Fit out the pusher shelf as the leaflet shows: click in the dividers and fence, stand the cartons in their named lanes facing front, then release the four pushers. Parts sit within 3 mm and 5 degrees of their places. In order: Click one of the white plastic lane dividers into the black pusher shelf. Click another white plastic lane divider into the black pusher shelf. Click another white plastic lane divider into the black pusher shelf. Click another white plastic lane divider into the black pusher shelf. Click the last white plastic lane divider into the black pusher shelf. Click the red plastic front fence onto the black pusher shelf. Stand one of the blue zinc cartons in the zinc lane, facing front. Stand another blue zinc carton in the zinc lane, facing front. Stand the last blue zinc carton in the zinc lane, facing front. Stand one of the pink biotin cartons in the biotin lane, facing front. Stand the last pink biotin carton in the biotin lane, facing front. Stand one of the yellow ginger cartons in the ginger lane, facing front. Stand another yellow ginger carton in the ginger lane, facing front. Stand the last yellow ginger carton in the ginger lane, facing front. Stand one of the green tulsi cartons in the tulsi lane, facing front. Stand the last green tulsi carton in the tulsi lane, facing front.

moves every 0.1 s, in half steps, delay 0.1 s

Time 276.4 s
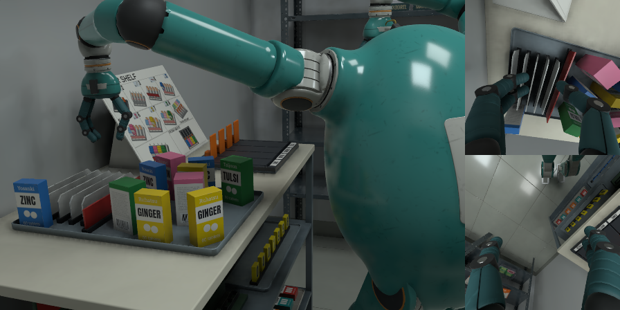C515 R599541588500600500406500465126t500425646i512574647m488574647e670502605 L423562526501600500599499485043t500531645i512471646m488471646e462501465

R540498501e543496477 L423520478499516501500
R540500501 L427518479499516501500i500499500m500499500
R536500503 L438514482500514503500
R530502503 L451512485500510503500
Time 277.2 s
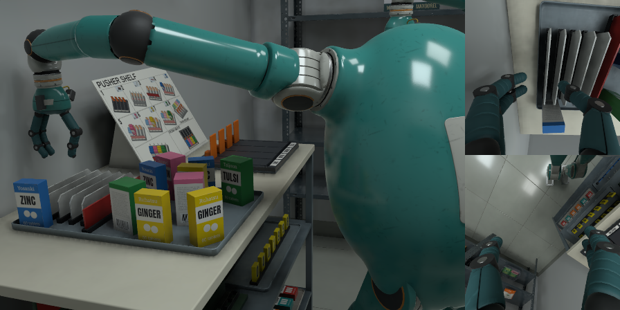C515 R613541589500600500406500465126t500425646i512574647m488574647e685502597 L396568518500600500594500466050t500534646i512467647m488467647e456508475

R500500500 L500500500
hold
Lt500496500i500504500m500504500
L500502500t500495500i500505500m500505500
L500506500t500495500i500505500m500505500
L500510497t500495500i500505500m500505500
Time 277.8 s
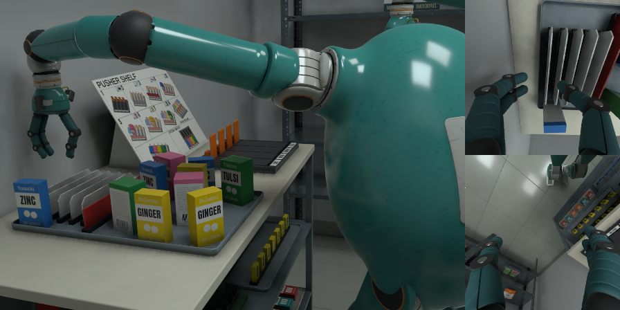C515 R613541589500600500406500465126t500425646i512574647m488574647e685502597 L396569518500600500594500466045t500531646i512470647m488470647e456508475

L501514496t500495500i500505500m500505500
L503516494t500494500i500505500m500505500
L503516494t500494500i500505500m500505500
L503518494t500494500i500505500m500505500
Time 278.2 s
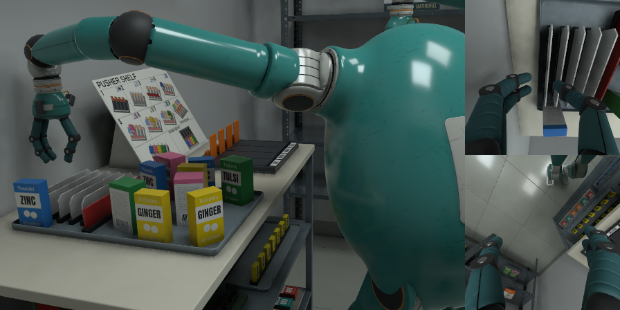C515 R613541589500600500406500465126t500425646i512574647m488574647e685502597 L396571518500600500594500466033t500526646i512475647m488475647e456508474

L504520493t500495500i500505500m500505500
L504522493t500495500i500505500m500505500
L504522496t500495500i500505500m500505500
L506524497t500495500i500505500m500505500
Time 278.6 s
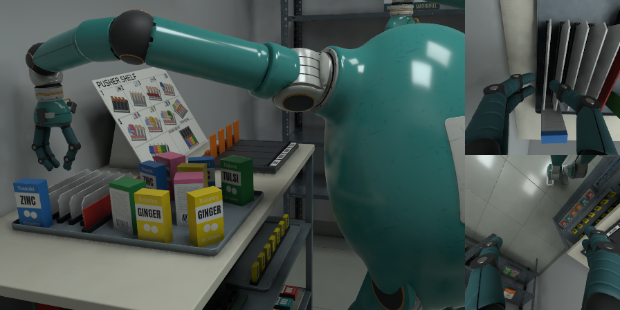C515 R613541589500600500406500465126t500425646i512574647m488574647e685502597 L397576516500600500594500466021t500519646i512481647m488481647e456508473

L507526495t500495500i500505500m500505500
L507530495499500501500t500495500i500505500m500505500
L506534497t500495500i500505500m500505500
L504528498t500495500i500505500m500505500
